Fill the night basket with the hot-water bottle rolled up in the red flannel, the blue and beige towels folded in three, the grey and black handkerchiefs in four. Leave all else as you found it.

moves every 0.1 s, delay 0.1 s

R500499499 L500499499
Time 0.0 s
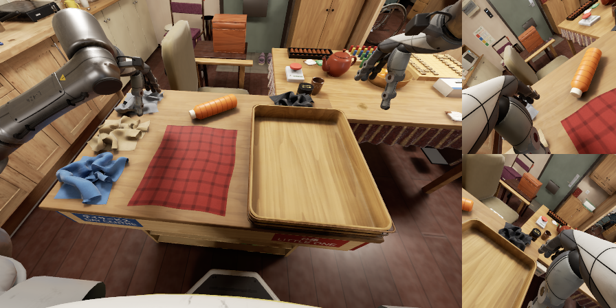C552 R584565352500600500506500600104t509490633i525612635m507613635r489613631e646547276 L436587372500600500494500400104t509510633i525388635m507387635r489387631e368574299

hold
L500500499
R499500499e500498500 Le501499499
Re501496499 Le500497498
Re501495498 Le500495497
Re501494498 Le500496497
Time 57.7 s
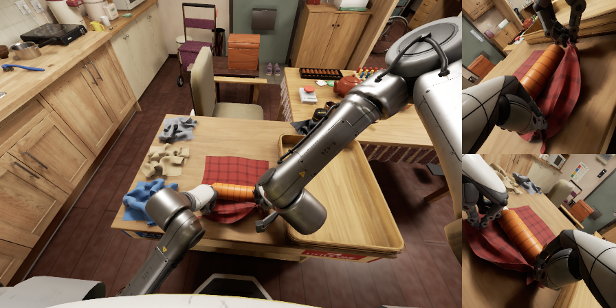C552 R524646312501600500471500596000t519553632i524567634m507561635r489560632e583539328 L480658313500600500445500416000t518454635i517440637m507453577r489457569e424647229

Rt503529483 Lt506460478m500500497r500500497
Rt503529483 Lt505460478m500500497r500500497
Rt503529483 Lt505460478m500500497r500499497
Rt503529483 Lt505460478m500500497r500499497
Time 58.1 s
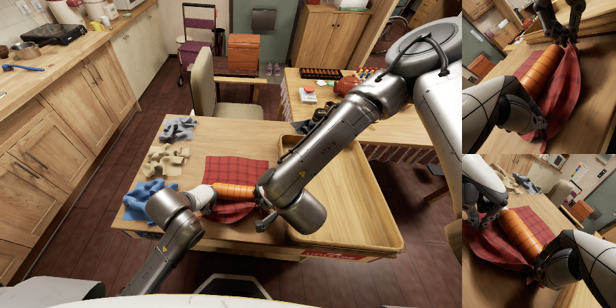C552 R524646312501600500471500596000t519553632i524567634m507561635r489560632e583539328 L480658313500600500445500416000t518454635i517440637m507453573r489456565e424647229

Rt503529483 Lt505460478m500500497r500499497
Rt503529483 Lt505460478m500500497r500499497
Rt503529483 Lt505460478m500499497
Rt503529483 Lt505460478r500499499
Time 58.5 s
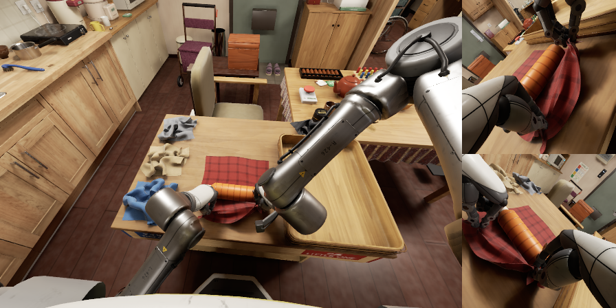C552 R524646312501600500471500596000t519553632i524567634m507561635r489560632e583539328 L480658313500600500445500416000t518454635i517440637m507453569r489455561e424647229

Rt503529483 Lt505460478m500499498r500498499
Rt503529483 Lt505460478
Rt503529483 Lt505460478
Rt503529483 Lt505460478
Rt503529483 Lt505460478
Rt503529483 Lt505460478
Rt503529483 Lt505460478
Rt503529483 Lt505460478
Rt503529483 Lt505460478
Rt503529483 Lt505460478
Rt503529483 Lt505460478
Rt503529483 Lt505460478
Rt503529483 Lt505460478
Rt503529483 Lt505460478
Rt503529483 Lt505460478
Rt503529483 Lt505460478
Rt503529483 Lt505460478
Rt503529483 L500500500t505460478
Rt503529483 L500499500t505460478
Rt503529483 L500497500t505460478
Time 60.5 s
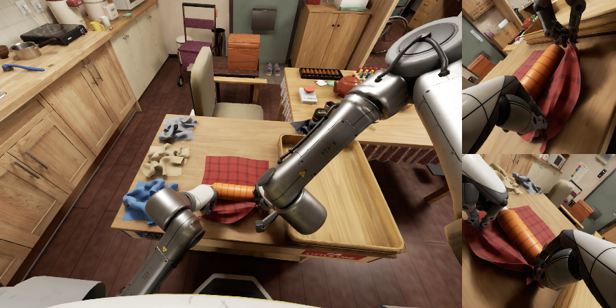C552 R524646312501600500471500596000t519553632i524567634m507561635r489560632e583539328 L480658314500600500445500416000t518454635i517440637m507452567r489453560e424647230

Rt503529483 L500494499t505460478
Rt503529483 L500492500t505460478
Rt503529483 L500490501t505460478
R500499499t503529483 L499489501t505460478
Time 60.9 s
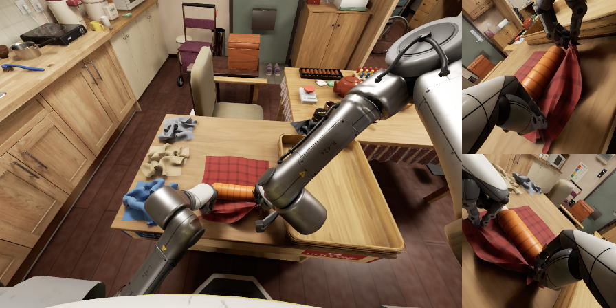C552 R524646312501600500471500596000t519553632i524567634m507561635r489560632e583539328 L480655314500600500445500416000t518454635i517440637m507452567r489453560e424647232

Rt503529483 L500490502t505460478
Rt503529483 L500491502t505460478
Rt503529483 L500490503500499500500t505460478
Rt503529483 L500490503500498500500t505460478
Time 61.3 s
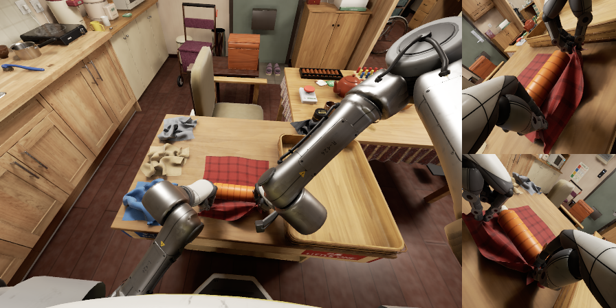C552 R524646312501600500471500596000t519553632i524567634m507561635r489560632e583539328 L480651315500600500446500416000t518454635i517440637m507452567r489453560e425648235

Rt503529483 L499492503500498500500t505460478e498500513
Rt503529483 L499493503500498500500t505460478e492499514
Rt503529483 L499494503t505460478e491498514
Rt503529483 L500495502500499500500t505460478e494498511
